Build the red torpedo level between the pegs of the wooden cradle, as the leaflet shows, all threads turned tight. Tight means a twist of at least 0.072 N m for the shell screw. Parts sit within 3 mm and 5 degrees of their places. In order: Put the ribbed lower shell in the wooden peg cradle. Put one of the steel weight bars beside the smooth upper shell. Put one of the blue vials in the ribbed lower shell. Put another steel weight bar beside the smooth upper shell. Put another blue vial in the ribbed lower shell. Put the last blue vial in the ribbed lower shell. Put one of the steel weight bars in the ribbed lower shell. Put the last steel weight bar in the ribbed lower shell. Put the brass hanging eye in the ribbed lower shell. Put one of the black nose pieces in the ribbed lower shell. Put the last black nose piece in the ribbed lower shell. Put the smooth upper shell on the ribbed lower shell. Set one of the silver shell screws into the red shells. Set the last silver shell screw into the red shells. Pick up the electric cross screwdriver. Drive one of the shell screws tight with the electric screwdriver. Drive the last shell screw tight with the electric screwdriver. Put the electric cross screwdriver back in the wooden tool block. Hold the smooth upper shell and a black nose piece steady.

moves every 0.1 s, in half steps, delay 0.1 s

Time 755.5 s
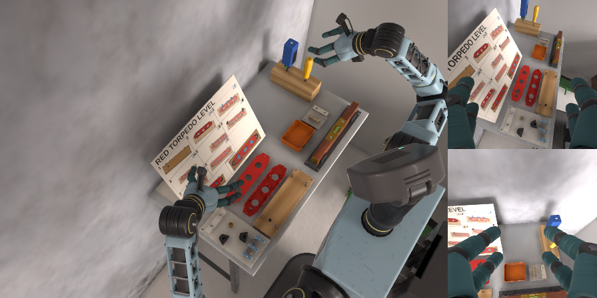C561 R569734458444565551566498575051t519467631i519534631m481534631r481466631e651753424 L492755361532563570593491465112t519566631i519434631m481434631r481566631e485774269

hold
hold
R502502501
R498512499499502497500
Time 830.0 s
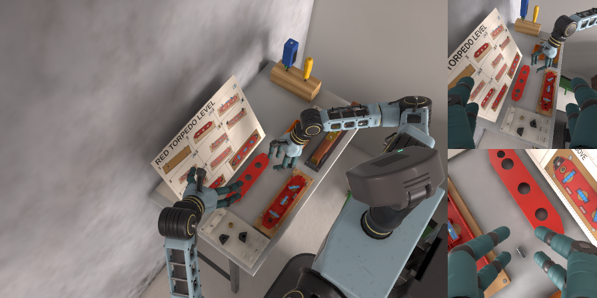C561 R542832417459590484462500593029t519478631i519523631m481523631r481477631e641770423 L492755361532563570593491465112t519566631i519434631m481434631r481566631e484774269

R502508494501454498500
R504510495501454496500
R505510493501454496500
R504512495503456497500
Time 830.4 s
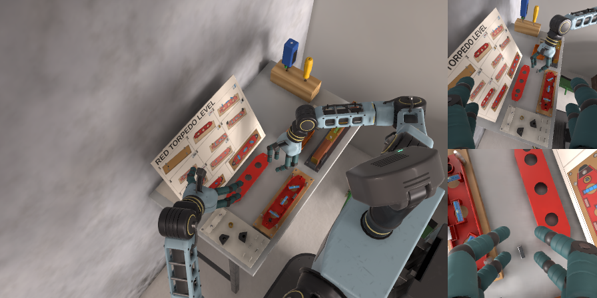C561 R543834416466591474439500579029t519478631i519523631m481523631r481477631e637771423 L492755361532563570593491465112t519566631i519434631m481434631r481566631e484774269

R502514494503462499500
R501514496503472499500
R501510496501482498500
hold
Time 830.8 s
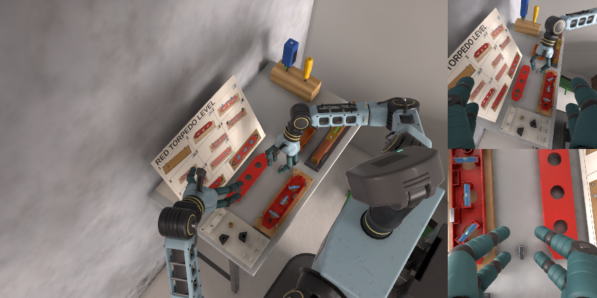C561 R543836415474591468423500564029t519478631i519523631m481523631r481477631e633773424 L492755361532563570593491465112t519566631i519434631m481434631r481566631e484774269

hold
hold
hold
R505510498t500504500i500495500m500495500r500506500
R505522498502500501500
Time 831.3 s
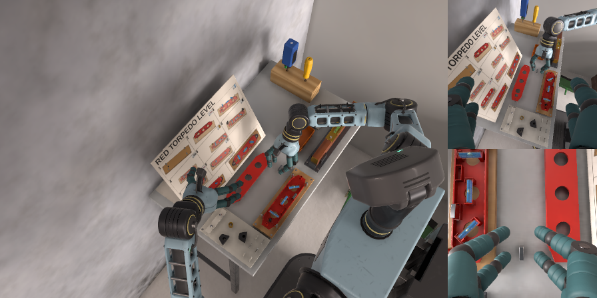C561 R543837415476591467420501561029t519478631i519523631m481523631r481477631e632774424 L492755361532563570593491465112t519566631i519434631m481434631r481566631e484774269

R505530498t500504500i500495500m500495500
R503530499i500498500m500498500r500501500
R503526499t500503499i500495498m500494498r500506498
R503522499t500503500i500498500m500498500r500502500
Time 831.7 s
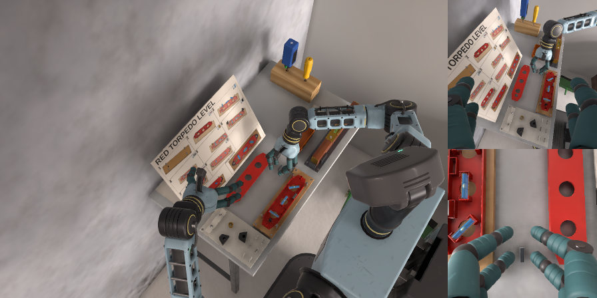C561 R544841415476592468420500560019t519482631i519518631m481518631r481483631e632775423 L492755361532563570593491465112t519566631i519434631m481434631r481566631e484774269

Ri500495499m500495499r500505499
R501506498t500505498i500492497m500492497r500509497
Rt500501500i500498500m500498500r500502500
Rt500499501i500503501m500502501r500497501
